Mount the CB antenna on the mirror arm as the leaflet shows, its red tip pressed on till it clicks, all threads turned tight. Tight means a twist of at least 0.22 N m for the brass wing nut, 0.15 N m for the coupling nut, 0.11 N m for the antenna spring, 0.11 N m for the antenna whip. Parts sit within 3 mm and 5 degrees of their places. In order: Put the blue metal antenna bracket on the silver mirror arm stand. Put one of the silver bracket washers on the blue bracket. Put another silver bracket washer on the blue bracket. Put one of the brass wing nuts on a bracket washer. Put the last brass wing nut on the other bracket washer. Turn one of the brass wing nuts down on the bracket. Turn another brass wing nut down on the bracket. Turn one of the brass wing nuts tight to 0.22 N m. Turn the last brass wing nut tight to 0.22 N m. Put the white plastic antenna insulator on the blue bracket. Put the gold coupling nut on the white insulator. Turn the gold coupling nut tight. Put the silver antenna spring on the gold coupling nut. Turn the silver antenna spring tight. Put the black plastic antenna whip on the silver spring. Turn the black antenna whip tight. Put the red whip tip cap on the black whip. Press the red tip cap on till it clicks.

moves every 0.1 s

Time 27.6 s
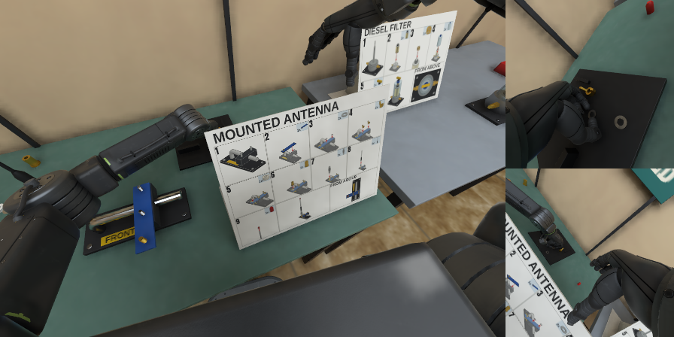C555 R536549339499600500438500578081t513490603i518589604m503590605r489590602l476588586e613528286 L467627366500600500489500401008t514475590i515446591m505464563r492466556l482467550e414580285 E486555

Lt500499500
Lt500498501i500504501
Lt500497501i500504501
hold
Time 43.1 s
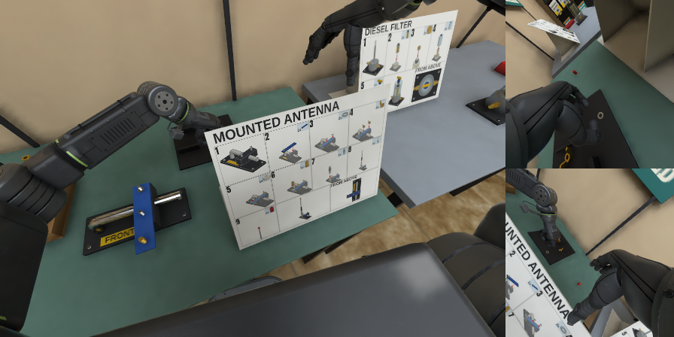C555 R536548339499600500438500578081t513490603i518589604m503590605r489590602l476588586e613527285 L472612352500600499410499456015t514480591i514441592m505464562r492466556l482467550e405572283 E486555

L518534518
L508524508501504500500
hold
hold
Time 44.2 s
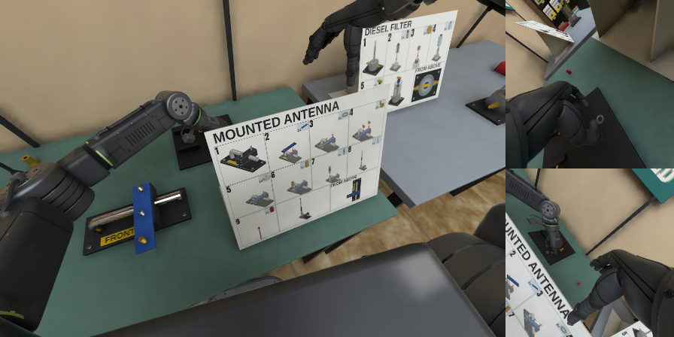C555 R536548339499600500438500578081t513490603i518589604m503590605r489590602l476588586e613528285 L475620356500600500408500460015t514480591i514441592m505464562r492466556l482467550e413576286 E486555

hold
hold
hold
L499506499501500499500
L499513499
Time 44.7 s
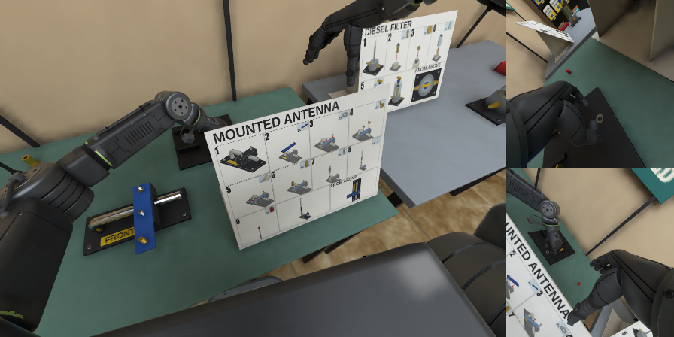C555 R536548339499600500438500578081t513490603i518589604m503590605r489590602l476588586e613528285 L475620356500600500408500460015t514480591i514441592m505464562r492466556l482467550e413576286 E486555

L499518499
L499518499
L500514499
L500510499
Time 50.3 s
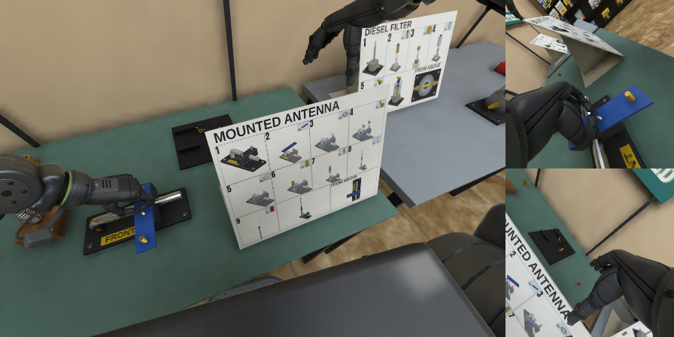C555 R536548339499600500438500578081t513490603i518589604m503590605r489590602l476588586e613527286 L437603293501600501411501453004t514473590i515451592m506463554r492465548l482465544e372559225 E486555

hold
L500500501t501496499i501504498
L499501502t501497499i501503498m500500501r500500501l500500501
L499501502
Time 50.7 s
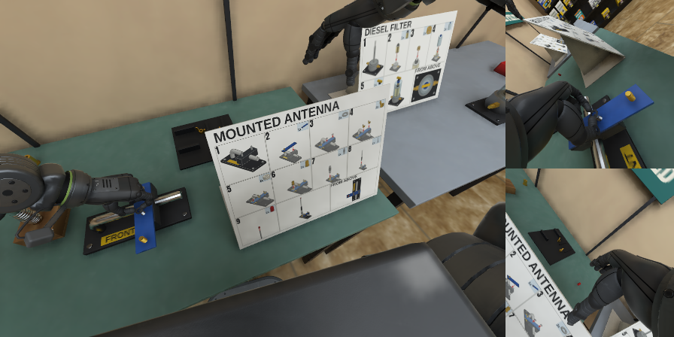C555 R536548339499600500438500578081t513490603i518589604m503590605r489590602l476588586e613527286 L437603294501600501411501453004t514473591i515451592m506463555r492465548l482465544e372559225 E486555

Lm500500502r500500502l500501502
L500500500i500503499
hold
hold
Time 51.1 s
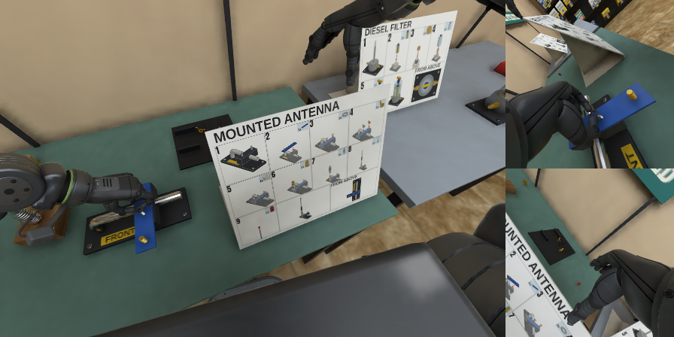C555 R536548339499600500438500578081t513490603i518589604m503590605r489590602l476588586e613527286 L437604294501600501412501453004t515474591i515451592m506463556r492465550l482466546e372559225 E486555

hold
L500500499
L500501499
L500502499
L500503499
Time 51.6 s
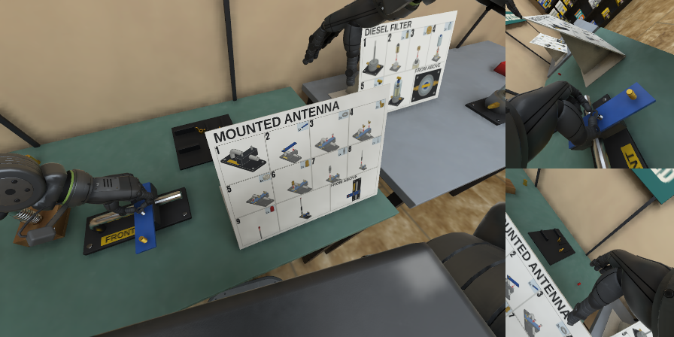C555 R536548339499600500438500578081t513490603i518589604m503590605r489590602l476588586e613527286 L437604294501600501412501453004t515474591i515451592m506463556r492465550l482466546e372559225 E486555

L500504499
L500505499
L500506499
L500507499
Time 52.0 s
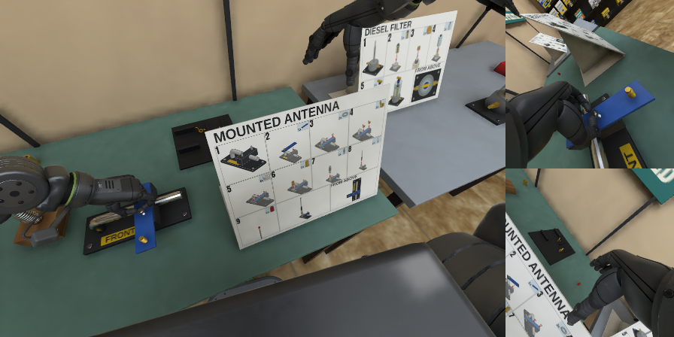C555 R536548339499600500438500578081t513490603i518589604m503590605r489590602l476588586e613527286 L437606294501600501412501453004t515474591i515451592m506463556r492465550l482466546e372560225 E486555

L500508499
hold
L501503499
hold
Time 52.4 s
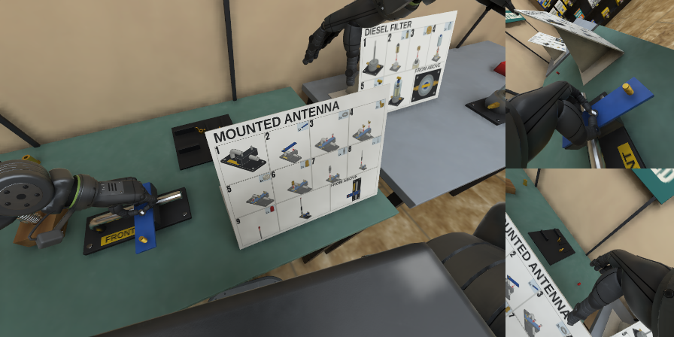C555 R536548339499600500438500578081t513490603i518589604m503590605r489590602l476588586e613527286 L437608294501600501412501453004t515474591i515451592m506463556r492465550l482466546e372560225 E486555

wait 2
Lt500498499
Lt500499500i500501500
Lt500501500i500499500
Lt500502500i500498500
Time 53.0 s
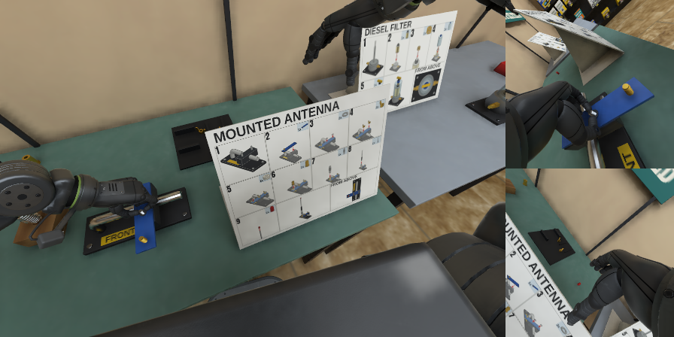C555 R536548339499600500438500578081t513490603i518589604m503590605r489590602l476588586e613527286 L437608294501600501412501453004t515474591i515451592m506463556r492465550l482466546e372560225 E486555

Lt500503500i500497500
Lt500506500i499492500m500500502r500500502l500500501
Li499492500m500501504l501501502
Lm500501504l501501502
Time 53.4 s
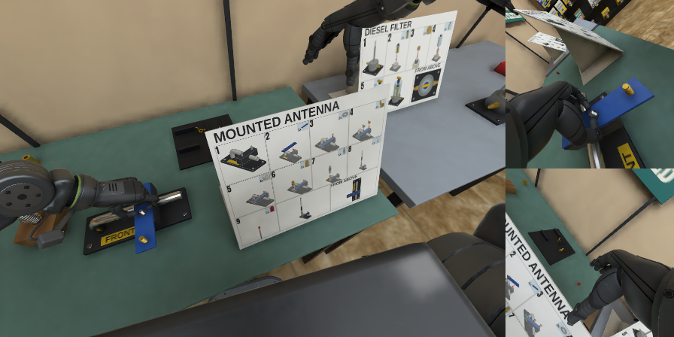C555 R536548339499600500438500578081t513490603i518589604m503590605r489590602l476588586e613527286 L437608294501600501412501453012t514479591i515444592m506463558r492465552l482467547e372560225 E486555

Lm500500504r500500502l501501502
hold
Li500499500l500500501
L500500499500499500500r500500501l500500501
hold
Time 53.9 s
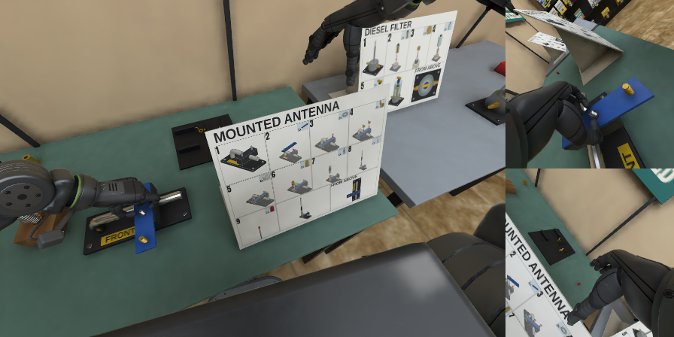C555 R536548339499600500438500578081t513490603i518589604m503590605r489590602l476588586e613527286 L437608294501600501412501453015t514480591i514441592m506463562r492465554l482468549e372560225 E486555

Ll500500501
L500497499r500501501
L500487499
L500476499500501501500
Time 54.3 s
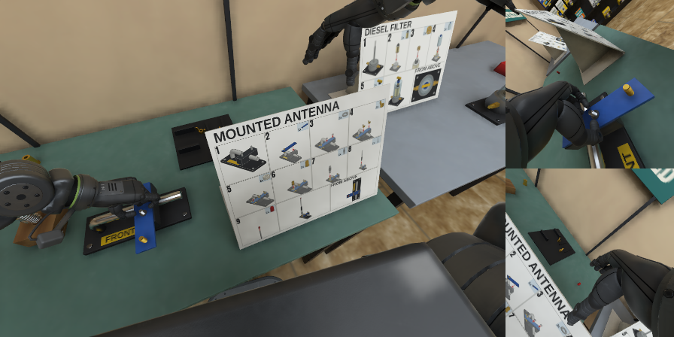C555 R536548339499600500438500578081t513490603i518589604m503590605r489590602l476588586e613527286 L437607294501600501412501453015t514480591i514441592m506463562r492466555l482468550e372560225 E486555

L500478499r500501501
L500486499
hold
hold
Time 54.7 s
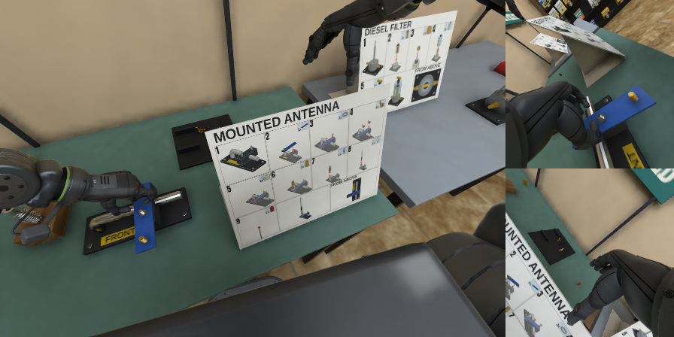C555 R536548339499600500438500578081t513490603i518589604m503590605r489590602l476588586e613527286 L437601294500600500411500453016t514480591i514441592m506463562r492467556l482468550e372559225 E486555

hold
hold
Lt500502503i500497504m499501504
Lt500510510i500488511m499496519
Lt500521513i502477513m499476537
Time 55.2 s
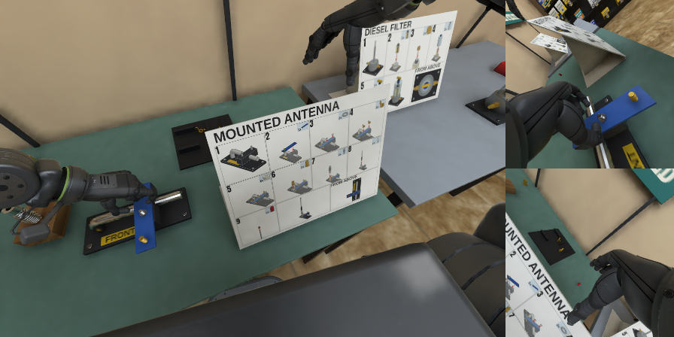C555 R536548339499600500438500578081t513490603i518589604m503590605r489590602l476588586e613527286 L437601294500600500412500453025t515485597i514433600m505463574r492467556l482468550e372559225 E486555

Lt501526510i503475508m500456538
Lt499521503i504485502m500456524
Lt498512499i504494499m502469507
Li503498499m501484500
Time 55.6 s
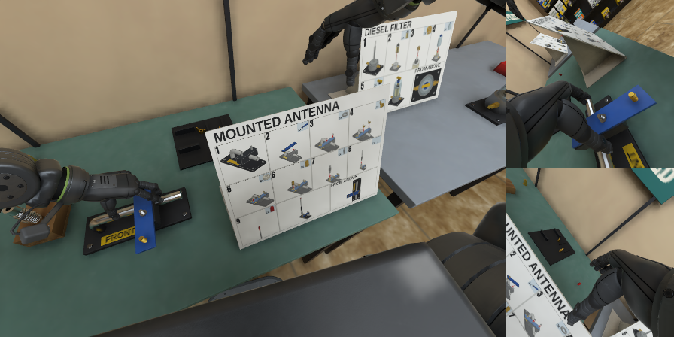C555 R536548339499600500438500578081t513490603i518589604m503590605r489590602l476588586e613527286 L437601294500600500412500453081t514509603i518415606m505416605r492467556l482468550e372559225 E486555

hold
Lm500496500
hold
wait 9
L505493518500495500500t500496501i501499500m500501500e501502519
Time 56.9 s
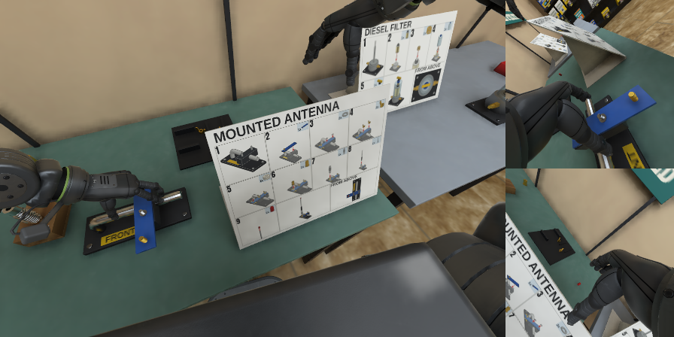C555 R536548339499600500438500578081t513490603i518589604m503590605r489590602l476588586e613527286 L437601294500600500412500453081t513511603i519414605m505411605r492467556l482468550e372559225 E486555

L509487538500490500500t500488502i501505500m500506500
L513485556500485500500t500483501i500510500m500512500
L514488565500483500500i500510500m500512500
L515492568501481500500t500489500i500509500m500512500
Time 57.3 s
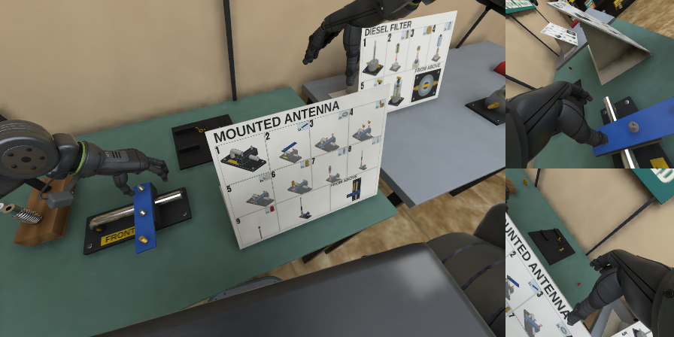C555 R536548339499600500438500578081t513490603i518589604m503590605r489590602l476588586e613527286 L440598309500600500419500442061t513495605i520423606m505421605r492467556l482468550e374562240 E486555

L516495568501479500500t500489500i500510500m500512500
L516496568501477500500t500486500i500510500m500512500
L516497569501477500500t500488500i500510500m500512500
L516498570502476500500t500496500i500511500m500511500
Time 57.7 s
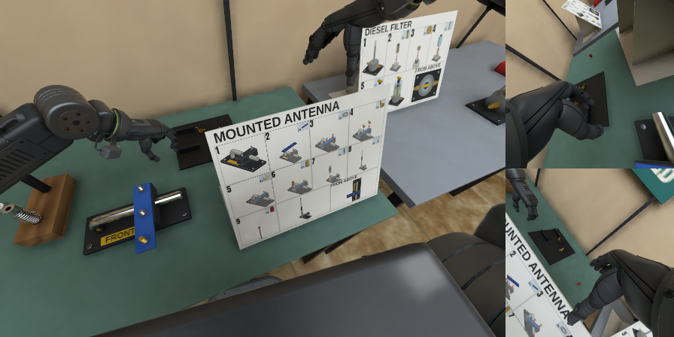C555 R536548339499600500438500578081t513490603i518589604m503590605r489590602l476588586e613527286 L445596332501600499435500424035t513482605i520435606m505435605r492467556l482468550e382565259 E486555

L516499569502476501500t500497500i500506500m500505500e535498552
L516500569502476501500t500501500m500501500
L516501569501477501500t500494499i500503499m500502499r500500499l500500499
L515503569501477500500t500499500i500502500m500503500r499500500l500499500
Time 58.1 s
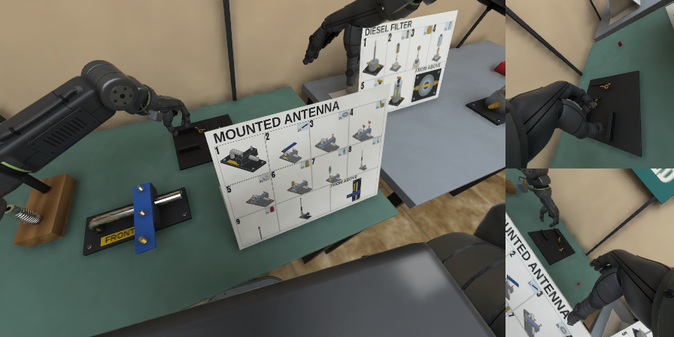C555 R536548339499600500438500578081t513490603i518589604m503590605r489590602l476588586e613527285 L450597355500600499457499410026t513480605i520441606m505440605r492467556l482468550e394564276 E486555

L515508566502478500500t500497499i500503499m500502499
L512521555502479501500t500494499i500504499m500503499r500500498l500499499
L509536540502481501500t500501500i500499500m500501500r500499500l500500501
L505547523502484501500i500499501m500500501
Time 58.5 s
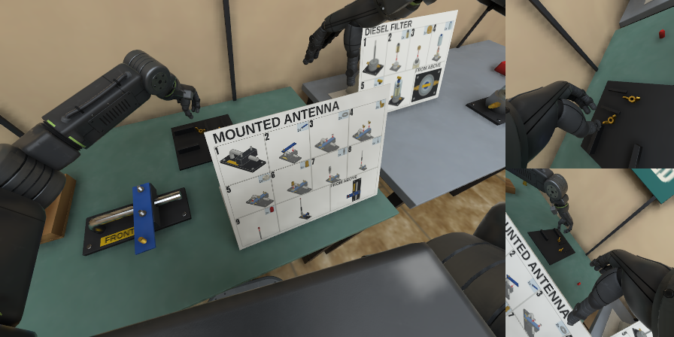C555 R536548339499600500438500578081t513490603i518589604m503590605r489590602l476588586e613527285 L454602374500600499479499402018t513475604i520445605m505444604r492466554l482467549e409565287 E486555

L502549510502488500500i500498501r500500501l500501501
L500537502
hold
hold
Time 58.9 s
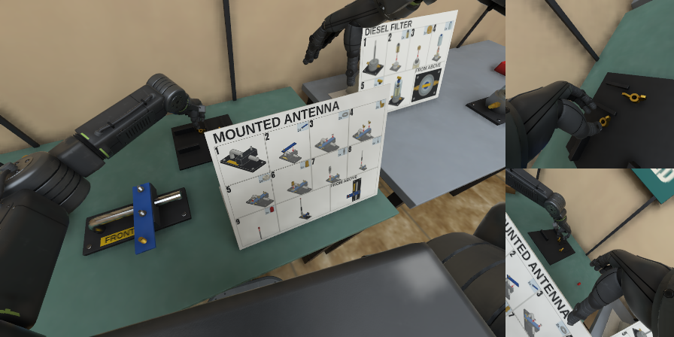C555 R536548339499600500438500578081t513490603i518589604m503590605r489590602l476588586e613527285 L455615377500600500489500401023t513479604i520443606m505443605r492466555l482467550e414571288 E486555

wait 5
L499499498
hold
hold
hold
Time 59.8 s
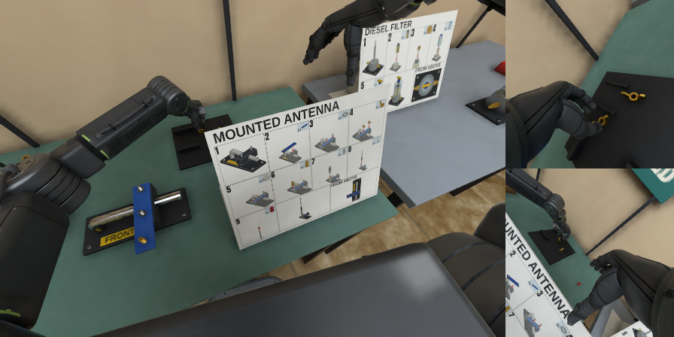C555 R536548339499600500438500578081t513490603i518589604m503590605r489590602l476588586e613528285 L455616377500600500489501401023t513479604i520443606m505443605r492466555l482467550e413572288 E486555

L498506499
L497512499499499501500e503502500
L497517499e504504500
L498517498e504505500
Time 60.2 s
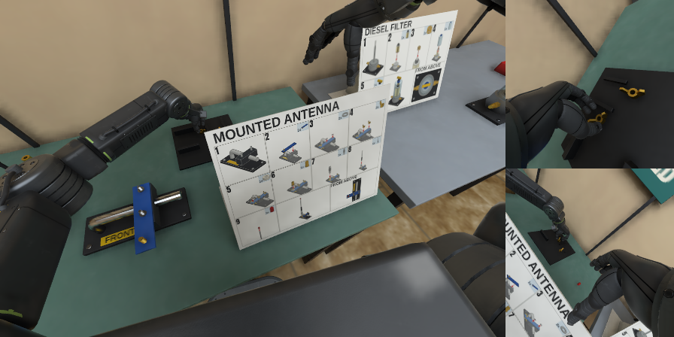C555 R536548339499600500438500578081t513490603i518589604m503590605r489590602l476588586e613528285 L454620377500600500490500401023t513479604i520443606m505443605r492466555l482467550e414572288 E486555

L499514498500500500500e503505500
L500510499
L500506499
hold
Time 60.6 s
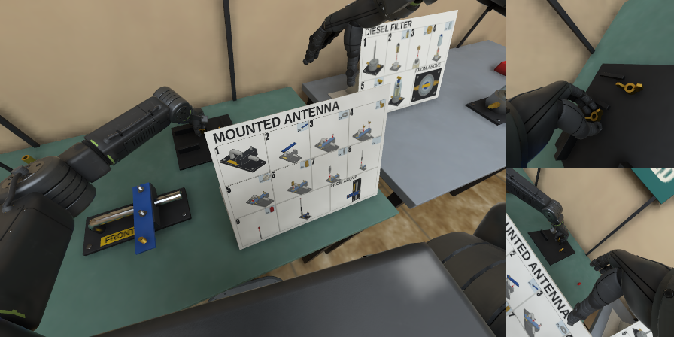C555 R536548339499600500438500578081t513490603i518589604m503590605r489590602l476588586e613528285 L454623377500600500490500401023t513479604i520443606m505443605r492466555l482467550e415574288 E486555

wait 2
Lt500495500i500506500m500505500
hold
Li500507499m500506499
Lt500496500i500507499m500506499
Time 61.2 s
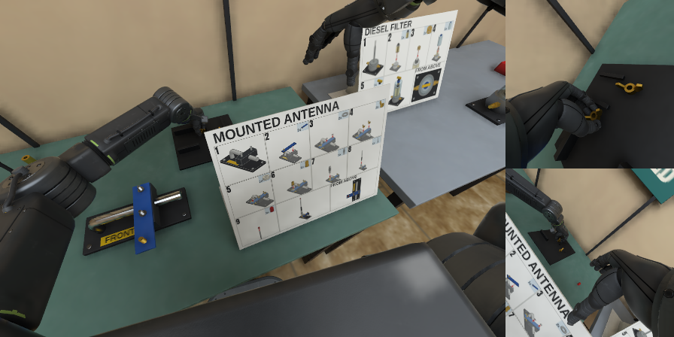C555 R536548339499600500438500578081t513490603i518589604m503590605r489590602l476588586e613528285 L454623377500600500490500401014t513474604i520448606m505448605r492466555l482467550e415574288 E486555

Lt500496500i500506500m500505500
Lt500501500i499500500m500504500
Lt500499500i499501500m500499500
Lt501492497i499504498m500502498r500500499l501500499
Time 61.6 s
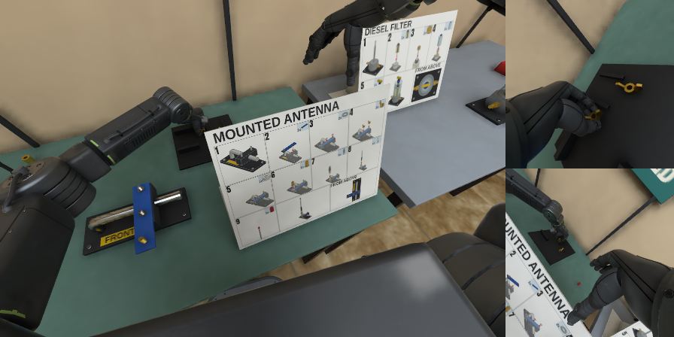C555 R536548339499600500438500578081t513490603i518589604m503590605r489590602l476588586e613528285 L454623377500600500490500401011t513475605i520451606m505452605r492466555l482467550e415574288 E486555

Lt501484495i499508497m500505497r500500497l501500498
Lt502481493i499510496m500508496
Lt502483494l501500498
Lr500500498l501500498
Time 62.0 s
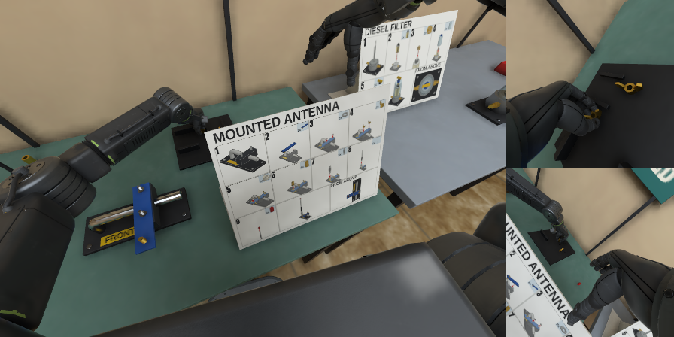C555 R536548339499600500438500578081t513490603i518589604m503590605r489590602l476588586e613528285 L454623377500600500490500401007t513472604i521452605m506451604r492467553l482467548e415574288 E486555

Lr500500498
Lr500500498l500500498
hold
Lr500500498l500500498
L499497498
L499486497
